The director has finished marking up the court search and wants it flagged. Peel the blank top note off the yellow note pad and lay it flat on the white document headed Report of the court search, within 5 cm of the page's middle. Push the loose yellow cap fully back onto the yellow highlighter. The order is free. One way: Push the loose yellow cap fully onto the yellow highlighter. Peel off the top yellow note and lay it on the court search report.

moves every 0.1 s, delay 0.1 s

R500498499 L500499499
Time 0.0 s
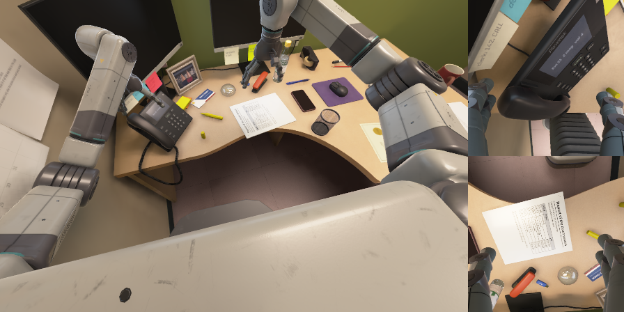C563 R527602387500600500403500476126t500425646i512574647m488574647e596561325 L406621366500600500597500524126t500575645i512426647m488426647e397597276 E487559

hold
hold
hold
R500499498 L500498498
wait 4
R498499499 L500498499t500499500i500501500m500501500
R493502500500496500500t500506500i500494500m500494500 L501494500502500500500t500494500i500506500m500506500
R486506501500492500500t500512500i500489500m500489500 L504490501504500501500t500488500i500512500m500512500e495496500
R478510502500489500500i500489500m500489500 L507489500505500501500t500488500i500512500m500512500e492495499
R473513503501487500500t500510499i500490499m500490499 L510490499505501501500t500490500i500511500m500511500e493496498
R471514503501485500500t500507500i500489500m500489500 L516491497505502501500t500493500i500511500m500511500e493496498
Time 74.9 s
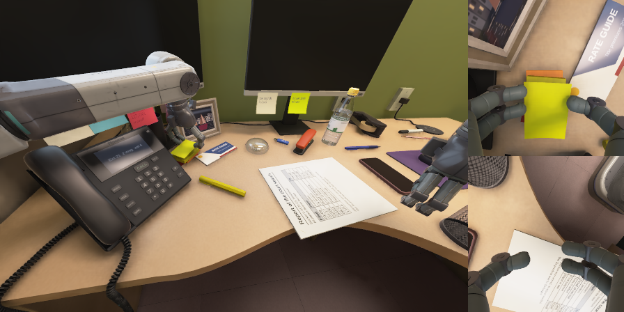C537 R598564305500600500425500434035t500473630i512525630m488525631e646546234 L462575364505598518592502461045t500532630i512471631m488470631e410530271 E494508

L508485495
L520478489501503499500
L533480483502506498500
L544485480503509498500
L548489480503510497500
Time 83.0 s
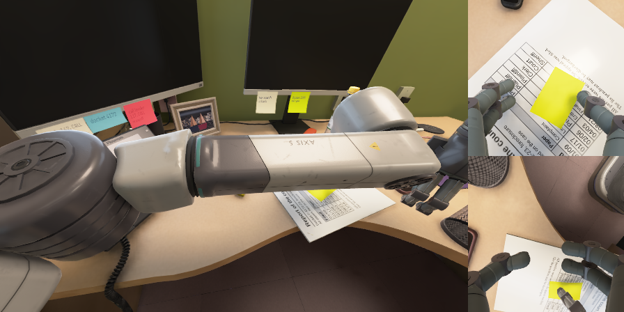C537 R598564304500600500425500434035t500473630i512525630m488525631e646545234 L559573330519590540587503451080t500549645i512452647m488452646e457532274 E494508

L466467513500510500500
L463464515500512500500
L463465515500512500500e472491501
L470472511500509500500
L479478508500506500500
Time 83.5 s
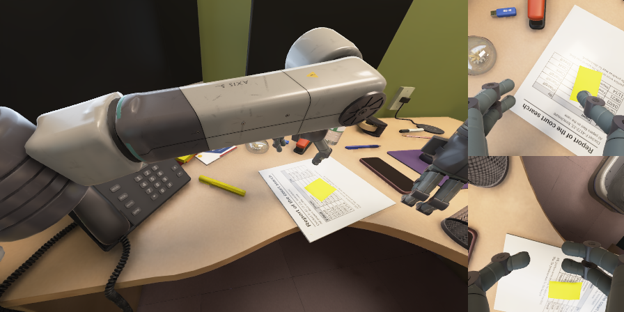C537 R598564304500600500425500434035t500473630i512525630m488525631e646545234 L541556337527590536576503435080t500549645i512452647m488452646e442527275 E494508

L488488504500504500500
hold
hold
hold
hold
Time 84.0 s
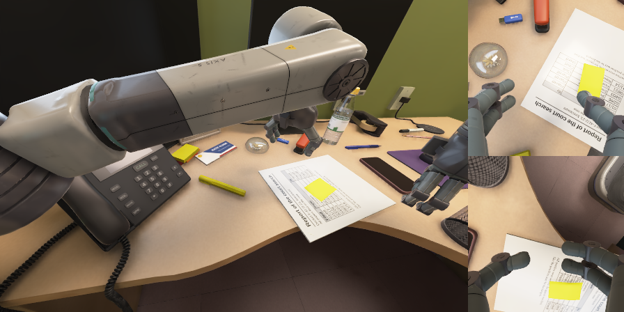C537 R598564304500600500425500434035t500473630i512525630m488525631e646545234 L539554339528590535574503433080t500549645i512452647m488452646e439527275 E494508

hold
hold
hold
hold
hold
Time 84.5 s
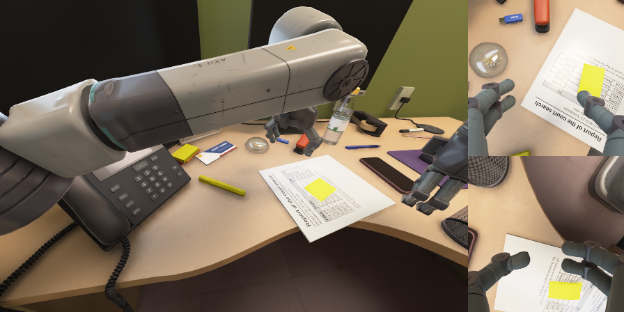C537 R598564304500600500425500434035t500473630i512525630m488525631e646545234 L539554339528590535574503433080t500549645i512452647m488452646e440527275 E494508

done
